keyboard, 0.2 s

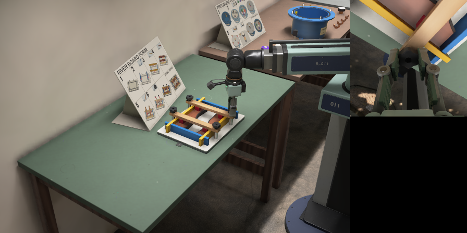R 219 911 1477, 0 100 0, -6 0 100, 28. Base. Camera 994, -1 54 84, 100 1 0

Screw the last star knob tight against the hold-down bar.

> z14
